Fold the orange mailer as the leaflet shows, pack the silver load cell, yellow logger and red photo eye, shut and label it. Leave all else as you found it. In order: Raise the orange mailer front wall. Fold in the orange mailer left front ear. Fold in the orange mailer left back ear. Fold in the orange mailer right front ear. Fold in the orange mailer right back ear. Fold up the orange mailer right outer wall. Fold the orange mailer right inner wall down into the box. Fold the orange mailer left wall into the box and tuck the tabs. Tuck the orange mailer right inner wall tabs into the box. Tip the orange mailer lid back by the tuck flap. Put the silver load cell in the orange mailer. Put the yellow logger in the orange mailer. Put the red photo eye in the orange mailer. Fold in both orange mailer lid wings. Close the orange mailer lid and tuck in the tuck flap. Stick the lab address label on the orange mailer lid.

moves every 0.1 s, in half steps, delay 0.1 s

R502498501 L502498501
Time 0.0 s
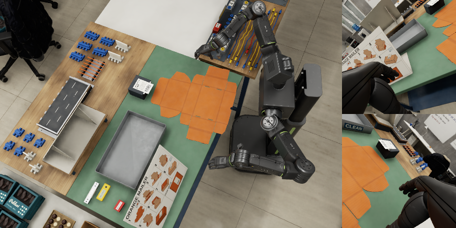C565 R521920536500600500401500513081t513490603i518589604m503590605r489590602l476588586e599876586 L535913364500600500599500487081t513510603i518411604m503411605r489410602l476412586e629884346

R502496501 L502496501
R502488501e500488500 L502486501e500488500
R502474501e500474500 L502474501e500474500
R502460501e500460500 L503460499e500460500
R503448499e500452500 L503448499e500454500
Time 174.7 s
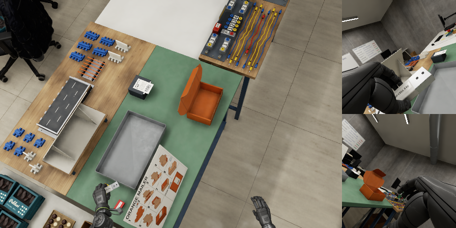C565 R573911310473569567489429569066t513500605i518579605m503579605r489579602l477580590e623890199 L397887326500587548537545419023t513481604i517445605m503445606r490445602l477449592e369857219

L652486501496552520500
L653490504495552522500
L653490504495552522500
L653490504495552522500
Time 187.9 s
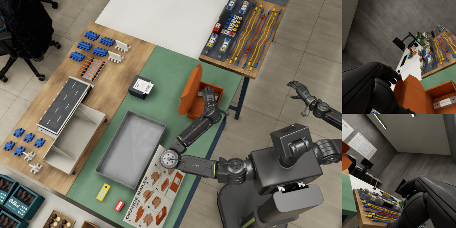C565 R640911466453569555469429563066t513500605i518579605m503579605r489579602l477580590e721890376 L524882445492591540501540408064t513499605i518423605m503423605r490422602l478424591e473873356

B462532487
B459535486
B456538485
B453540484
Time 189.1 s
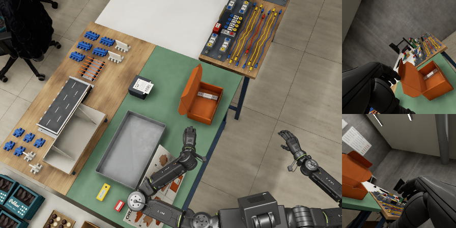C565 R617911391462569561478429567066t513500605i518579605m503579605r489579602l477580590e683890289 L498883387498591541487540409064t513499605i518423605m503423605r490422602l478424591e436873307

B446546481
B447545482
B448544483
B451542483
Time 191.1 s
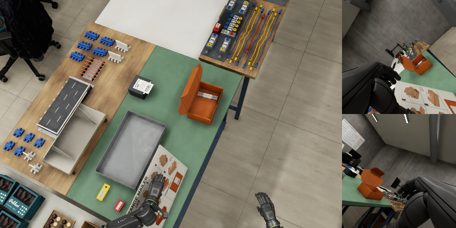C565 R579912315472569567489429570066t513500605i518579605m503579605r489579602l477580590e628890204 L462883330504591541473540413064t513499605i518423605m503423605r490422602l478424591e387873260

hold
hold
hold
hold
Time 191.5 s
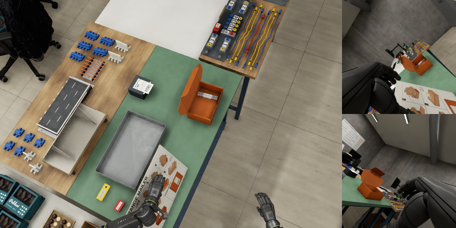C565 R578911314472569567489429569066t513500605i518579605m503579605r489579602l477580590e628890203 L461882329504591541473540413064t513499605i518423605m503423605r490422602l478424591e387873260

hold
hold
L446500498501484494500
L394504499501468485500
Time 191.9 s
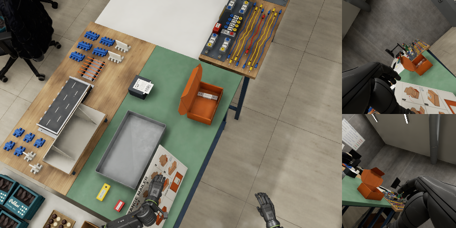C565 R579911314472569567489429569066t513500605i518579605m503579605r489579602l477580590e628890203 L461882329504591541473540412064t513499605i518423605m503423605r490422602l478424591e387873260

L353506497502458480500
L343504496502454480500
L342504497502454480500
L343504498502454480500
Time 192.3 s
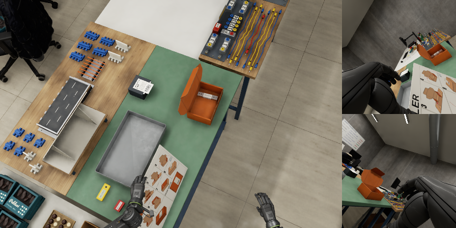C565 R578911314472569567489429569066t513500605i518579605m503579605r489579602l477580590e628890203 L437884329505590543500543410064t513499605i518423605m503423605r490422602l478424591e378867243

L345506499502454480500
L346508498502452480500
L349520501499450481500
L356538505494448483500e497496476
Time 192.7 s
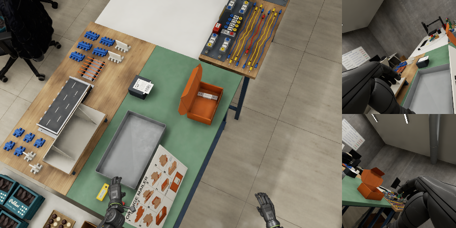C565 R579911314472569567489429569066t513500605i518579605m503579605r489579602l477580590e628890204 L409885330504590544531541414064t513499605i518423605m503423605r490422602l478424591e375857227

L370568513487448486500e500514509
L388594521480448487500
L406614526476448489500
L417624527474450490500
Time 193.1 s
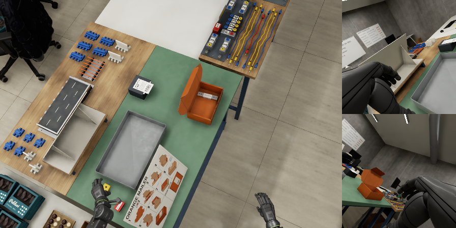C565 R578911314472569567489429569066t513500605i518579605m503579605r489579602l477580590e628890204 L387897332500593537560530426064t513499605i518423605m503423605r490422602l478424591e375858225

L426632528473452492500
L432636524473454492500
L446642520472460494500
L461646517472466496500
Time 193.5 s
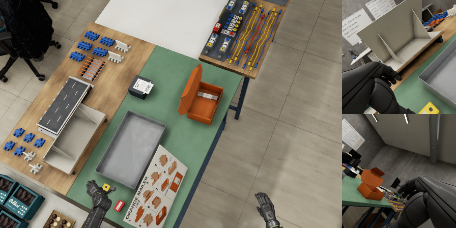C565 R578911314472569567489429569066t513500605i518579605m503579605r489579602l477580590e628890204 L373920337497598522580515442064t513499605i518423605m503423605r490422602l478424591e377867238

L480652512472474501500
L492648507474482502500
L501604503482490504500
L504554500
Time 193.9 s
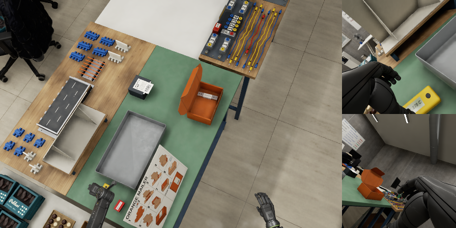C565 R578911315472569567489429569066t513500605i518579605m503579605r489579602l477580590e628890203 L368946338496600505588506454064t513499605i518423605m503423605r490422602l478424591e383880251

hold
hold
L504498497500500500500
L504502497t500498500i500502500m500503500r500503500l499503501e502496505
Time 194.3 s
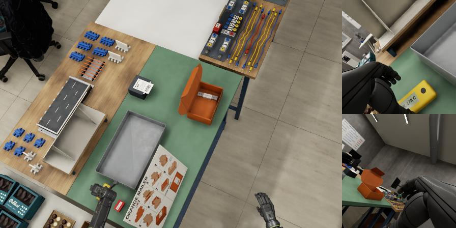C565 R578911314472569567489429569066t513500605i518579605m503579605r489579602l477580590e628890203 L368950338495600503589506454064t513499605i518423605m503423605r490422602l478424591e385884254

L501524494t500496500i500505500m500505500r500505500l499505501
L499548490500498500500t500496500m500505500r500505500l499504500
L500558488t500496500i500505500m500505500r499505500l500501499
L501548494t500496500i500505500m500505500r499505500l500499499
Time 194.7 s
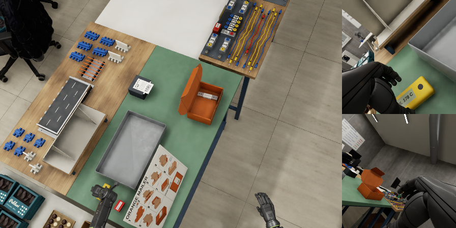C565 R578911314472569567489429569066t513500605i518579605m503579605r489579602l477580590e628890203 L368955337495600502589505455056t513496605i518427605m503428605r490427602l477431593e386884254

L502530496t500496500i500505500m500505500r500505500l499498498
Lt500496500i500505500m500505500r500505500
Lt500496500i500505500m500505500r500505500
Lt500496500i500505500m500505500r500505500l500502499
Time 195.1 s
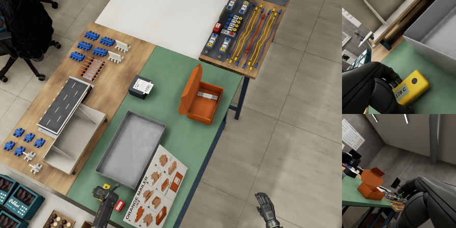C565 R578911314472569567489429569066t513500605i518579605m503579605r489579602l477580590e628890203 L368961337495600502589505455045t513491605i518433605m503434605r489433602l477430592e387887255

Lt500496500i500505500m500505500r500505500l500505500
Lt500495500i500505500m500505500r500505500l500506500
Lt500497500i500501500m501500500r500505500l500508500
Lt500491499i500503499m500500499r500501500
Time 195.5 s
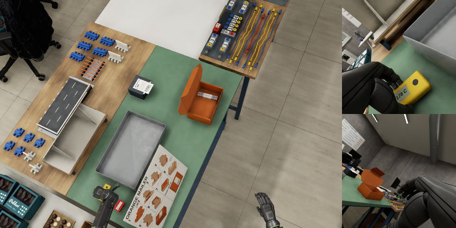C565 R578911314472569567489429569066t513500605i518579605m503579605r489579602l477580590e628890203 L368961337495600502589505455039t513490605i518438606m503438605r489438602l477436592e387887255

Lt500484498i500506499m500502499r500501500
Lt500483497i500507498m500503499r500502500
Lt500483497i500509498m500505499l500501500
Li500510498m500506499l500502500
hold
Lm500505499r501504499
L503498499
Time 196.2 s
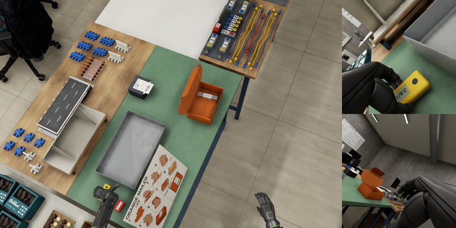C565 R578911314472569567489429569066t513500605i518579605m503579605r489579602l477580590e628890203 L368961337495600502589505455037t513488605i518438605m503438605r489438602l477442591e387887255

hold
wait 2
L499480497
L499458497
L499416497503502499500
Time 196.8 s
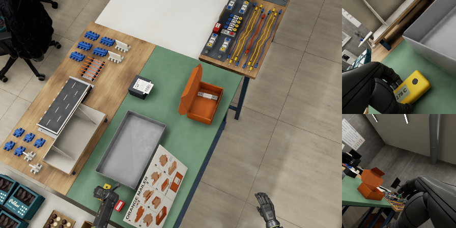C565 R578911314472569567489429569066t513500605i518579605m503579605r489579602l477580590e628890203 L368960337495600502589505455037t514488605i518438605m503438605r490439602l477442591e387887255

L501382498507504499500
L505360496514508499500
L509352491522514498500
L522354485525524500500
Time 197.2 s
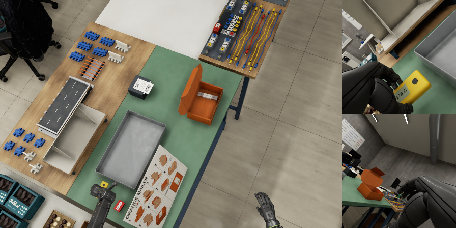C565 R578911314472569567489429569066t513500605i518579605m503579605r489579602l477580590e628890203 L368943337495600507588507453037t514488605i518438605m503438605r490439602l477442591e383879250

L538358480528534504500
L555364475527542506500
L568368471527546508500t499484497r500503499
L574372470526548510500
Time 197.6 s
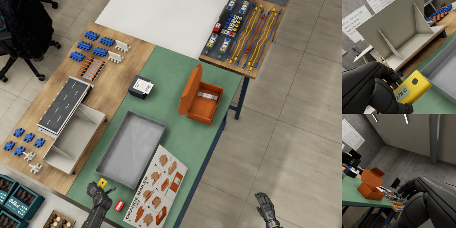C565 R578911314472569567489429569066t513500605i518579605m503579605r489579602l477580590e628890203 L374918335496597523579517441037t514488605i518438605m503438605r490439602l477442591e377867238

L578376470526550512500e492448427
L588384473524552511500e497464439
L599396474521554512500e501472453
L615420481515554515500
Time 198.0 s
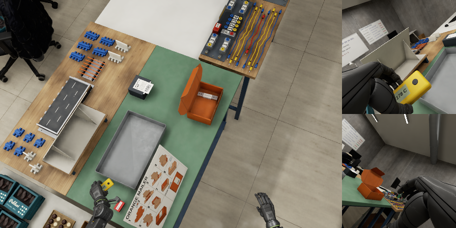C565 R578911314472569567489429569066t513500605i518579605m503579605r489579602l477580590e628890204 L387896331498592538557532424037t513488604i518438605m503438605r489439602l477442591e375857225

L630442487511554517500
L641466493506552519500
L647482499501550519500
L649490499498550520500
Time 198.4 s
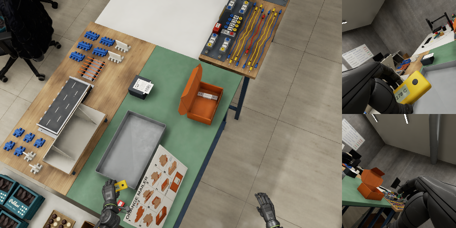C565 R578911314472569567489429569066t513500605i518579605m503579605r489579602l477580590e628890204 L409885329502590544527542413037t513488604i518438605m503438605r489439602l477442591e375856224

L649492499498548520500
L647492499498548520500
L649492499500548521500
L649492499500548521500e542552614
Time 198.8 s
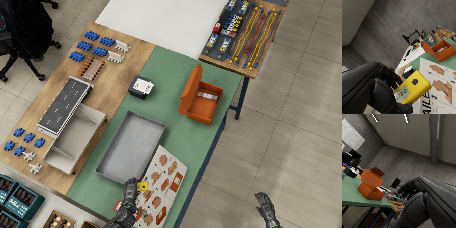C565 R578911314472569567489429569066t513500605i518579605m503579605r489579602l477580590e628890204 L435884329504591542496542410037t513488604i518438605m503438605r489439602l477442591e377864238

L641492497499546518500
L598494497499532513500
L550496496
hold
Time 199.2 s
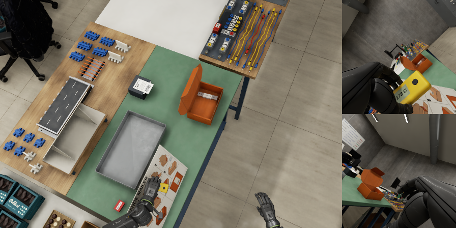C565 R579912315472569567489429570066t513500605i518579605m503579605r489579602l477580590e628890204 L459883330504591541467540414037t513488604i518438605m503438605r489439602l477442591e385872257

hold
hold
hold
hold
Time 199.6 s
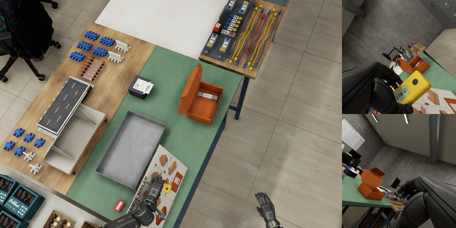C565 R578911314472569567489429569066t513500605i518579605m503579605r489579602l477580590e628890203 L460882329504591541465540415037t513488604i518438605m503438605r489439602l477442591e386873258

L498500499
hold
L496500498
hold
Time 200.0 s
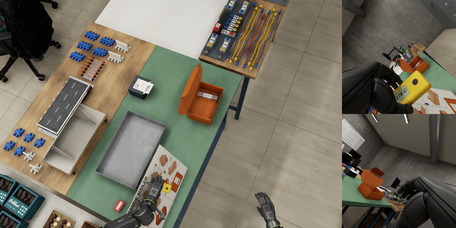C565 R579911314472569567489429569066t513500605i518579605m503579605r489579602l477580590e628890203 L460883329504591541465540415037t513488604i518438605m503438605r489439602l477442591e385873258

hold
hold
hold
B503498501
B507495502
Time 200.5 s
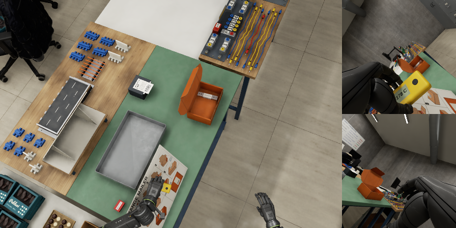C565 R579911314472569567489429569066t513500605i518579605m503579605r489579602l477580590e628890203 L460883329504591541465540415037t513488604i518438605m503438605r489439602l477442591e385873258

B512491504
B517486505
B522482507
B526479508
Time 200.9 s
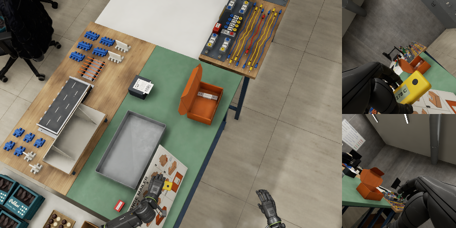C565 R581911319472569566488429569066t513500605i518579605m503579605r489579602l477580590e632890209 L462883333504591541466540415037t513488604i518438605m503438605r489439602l477442591e389873261

B531476510
B535473511
B539470512
B542468513
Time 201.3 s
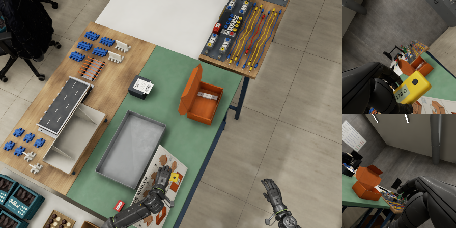C565 R589911333470569566486429569066t513500605i518579605m503579605r489579602l477580590e644890225 L470883344503591541469540414037t513488604i518438605m503438605r489439602l477442591e399873270

B546465515
B549462516
B551460516
B553459517
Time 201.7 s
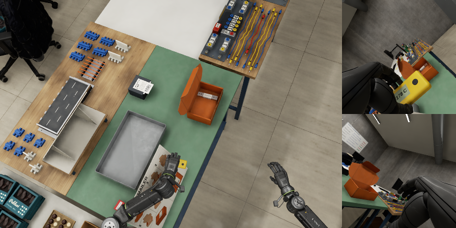C565 R600911355467569564483429568066t513500605i518579605m503579605r489579602l477580590e659890249 L481883361501591541473540412037t513488604i518438605m503438605r489439602l477442591e413873283

B556458518
B557457518
Lt499483497i499508499m501504499r500502499 B558456518
B558455518
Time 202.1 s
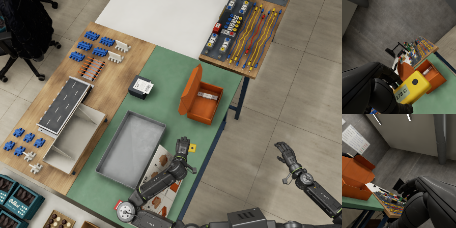C565 R612911383464569562480429567066t513500605i518579605m503579605r489579602l477580590e677890280 L493883381499591541477540411037t513488604i518438605m503438605r489439602l477442591e429873301

B558455518
B558455518
B557456518
B556457518
